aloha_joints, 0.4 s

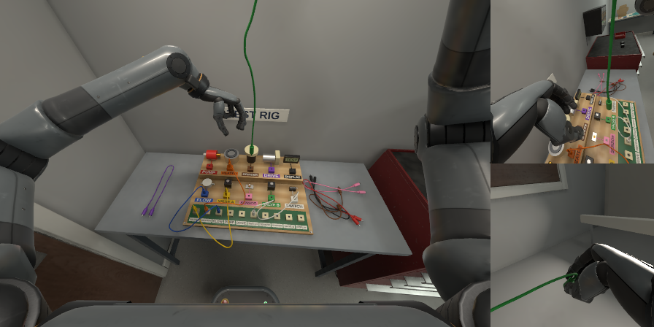R joints 78 46 -9 112 69 -58 1, 526 -26 771, 73 53 -43, 1 62 79, 3, tips 16 35 123, 24 56 124, 6 53 124, -14 43 56. L joints 70 61 -51 106 107 -65 10, 551 38 332, -29 -19 -94, -59 81 1, 36, tips 17 -21 124, 26 -73 125, 6 -73 124, -13 -40 67. Torso joints 751. Base. Head 0 49. Camera 129 0 643, 66 0 -75, 0 -100 0
[1.226, 1.060, -0.886, 1.847, 1.859, -1.133, 0.177, 0.38, 0.017, -0.021, 0.124, 0.026, -0.073, 0.125, 0.006, -0.073, 0.124, -0.013, -0.040, 0.067, 1.360, 0.807, -0.162, 1.954, 1.199, -1.007, 0.011, 0.03, 0.016, 0.035, 0.123, 0.024, 0.056, 0.124, 0.006, 0.053, 0.124, -0.014, 0.043, 0.056, 0.751, 0.000, 0.000, 0.000, 0.000, 0.849]

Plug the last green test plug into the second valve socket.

[1.227, 1.059, -0.887, 1.846, 1.858, -1.133, 0.179, 0.38, 0.017, -0.020, 0.124, 0.025, -0.073, 0.124, 0.006, -0.073, 0.124, -0.013, -0.041, 0.066, 1.362, 0.805, -0.164, 1.951, 1.196, -1.004, 0.012, 0.00, 0.019, 0.049, 0.118, 0.023, 0.044, 0.119, 0.006, 0.052, 0.123, -0.013, 0.043, 0.056, 0.751, 0.000, 0.000, 0.000, 0.000, 0.848]
